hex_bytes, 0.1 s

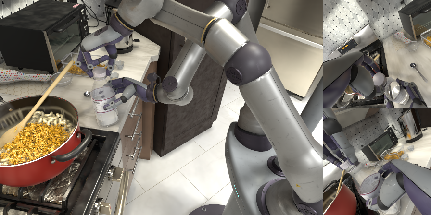R -159 485 622, -87 35 -35, -38 0 93, 62, tips 17 9 137, 26 87 138, 5 87 138, -15 87 134. L -166 375 614, -5 100 -1, 99 5 14, 33, tips 16 -26 137, 25 -76 138, 6 -74 137, -11 -28 71. Camera 579, 4 64 77, 100 -6 0

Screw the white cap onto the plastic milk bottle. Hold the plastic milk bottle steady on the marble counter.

8008008008008008008E08008008008008008008008008008008008007F78078087DB7F5801D3D800800800800800800800800800800800800
